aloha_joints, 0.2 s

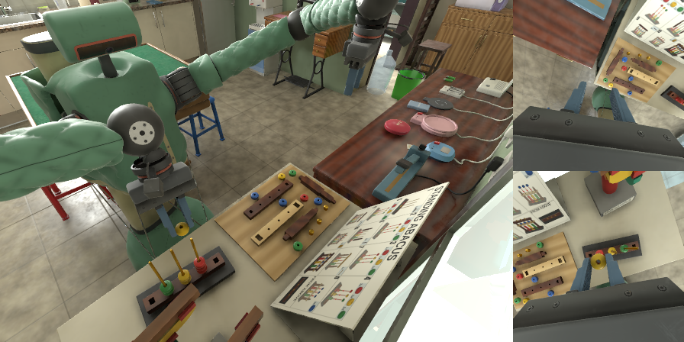R joints 135 54 -111 133 -82 86 93, 585 -217 240, 36 -12 -93, -32 -95 0, 27. L joints 123 54 -95 99 113 -108 48, 716 330 365, 0 0 -100, 0 -100 0, 44. Torso joints 450. Camera 876 -355 675, -41 58 -70, 81 58 0
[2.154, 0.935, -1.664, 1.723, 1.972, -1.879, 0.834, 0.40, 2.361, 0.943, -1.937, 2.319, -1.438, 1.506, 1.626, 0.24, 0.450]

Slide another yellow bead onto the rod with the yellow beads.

[2.152, 0.935, -1.665, 1.723, 1.971, -1.878, 0.834, 0.40, 2.364, 1.022, -1.961, 2.345, -1.470, 1.523, 1.579, 0.01, 0.451]
